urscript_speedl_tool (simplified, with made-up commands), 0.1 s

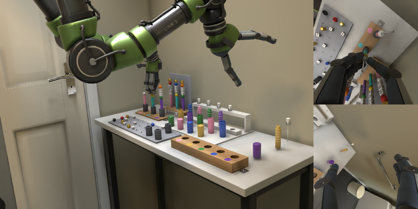R 266 116 927, 78 58 26, 61 -79 -5, 126, tips 0 -75 146, 12 74 147, -12 74 147. L -39 294 1497, -9 100 -2, 45 6 89, 2, tips 0 10 145, 12 -12 147, -12 -6 145. Base. Camera 416, -2 24 97, 100 7 0

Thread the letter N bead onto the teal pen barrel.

right: speedl(in_tool([0.000, 0.000, 0.000, 0.00, 0.00, 0.00]), a=5)
right: rq_move(0)
right: set_thumb([0.000, 0.000, 0.000])
right: set_index([0.000, 0.000, 0.000])
right: set_middle([0.000, 0.000, 0.000])
left: speedl(in_tool([0.000, 0.000, 0.000, 0.00, 0.00, 0.00]), a=5)
left: rq_move(255)
left: set_thumb([0.000, 0.028, 0.011])
left: set_index([0.000, -0.030, 0.020])
left: set_middle([0.000, 0.000, 0.000])
set_base([0.000, 0.000, 0.00])
